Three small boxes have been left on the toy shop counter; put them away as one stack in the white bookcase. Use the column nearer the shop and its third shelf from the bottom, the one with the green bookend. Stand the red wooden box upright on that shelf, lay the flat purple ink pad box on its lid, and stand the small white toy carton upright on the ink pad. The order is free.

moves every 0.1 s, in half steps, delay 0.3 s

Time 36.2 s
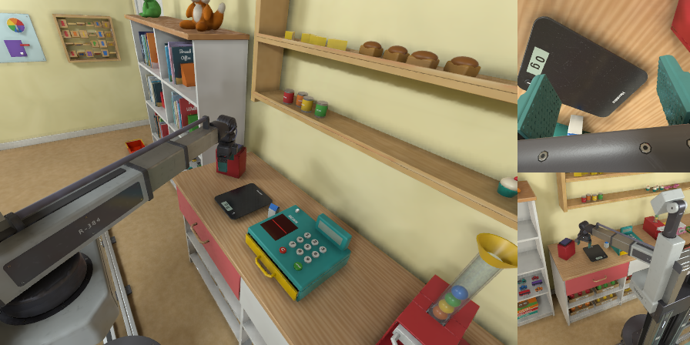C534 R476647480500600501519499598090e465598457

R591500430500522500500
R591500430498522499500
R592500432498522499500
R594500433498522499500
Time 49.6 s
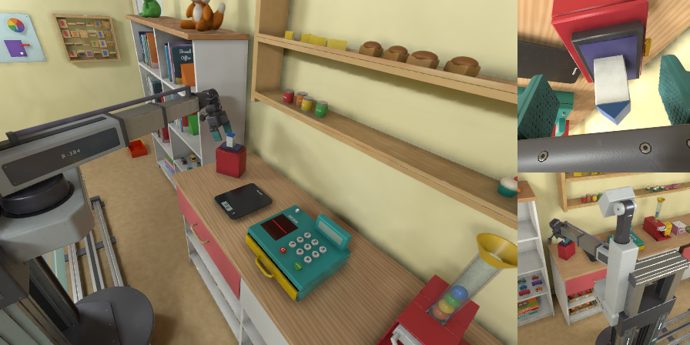C534 R468634523534593487536500593094e438588508

R502468501489498472500
R502474501493500478500
R502480501493500484500
R500488500
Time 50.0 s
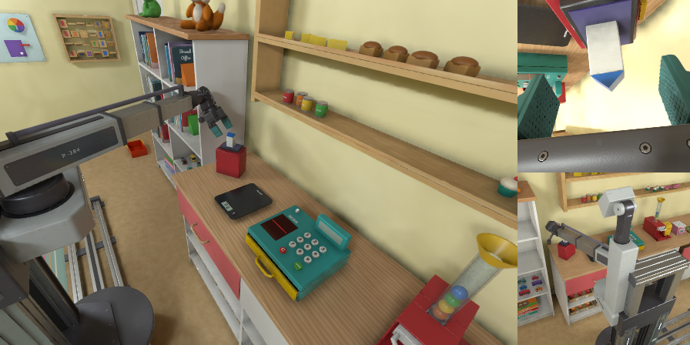C534 R470627523558578478535500593094e430588511

hold
hold
hold
R500504500
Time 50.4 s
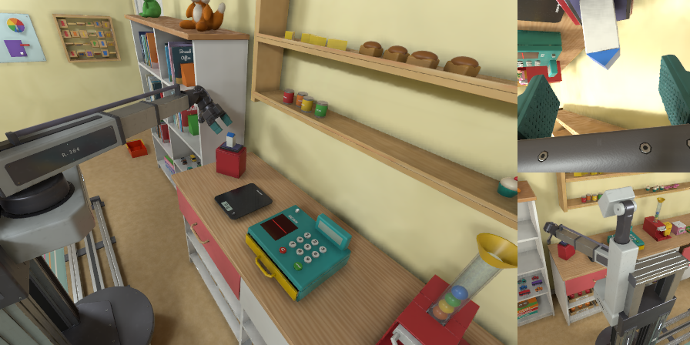C534 R470623523567570475535500594094e426588513

R500516500e500516500
R500534500e500532500
R500550500e501544498
R500560500e504548498
R500558500e503548500
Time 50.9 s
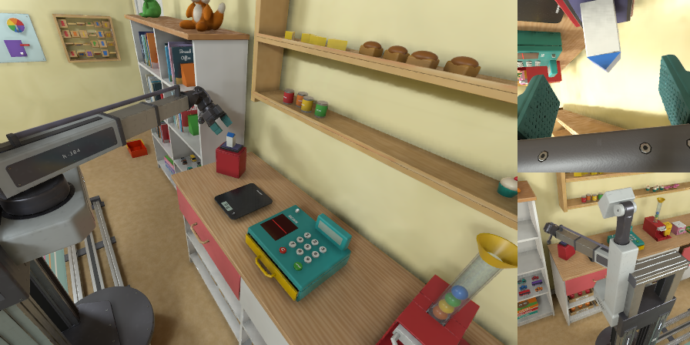C534 R470624523567570475535500594094e426589513

R500556500e503548500
R500554500e500546500
R500548500e499548502
R500532500e496538502
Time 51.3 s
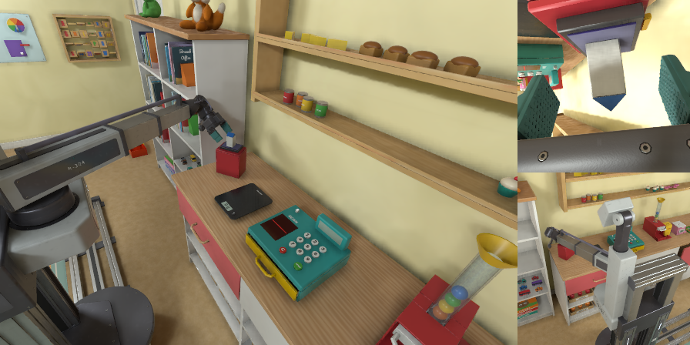C534 R470635523566571475535500594094e427599513

hold
hold
hold
hold
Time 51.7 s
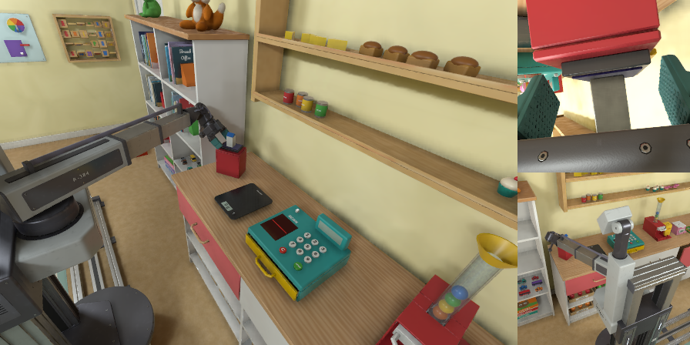C534 R470643523567570475535500594094e426609513

hold
R500504500
R500516500e500516500
R500532500e500532500
R500548500e503542500
R500556500e503548500
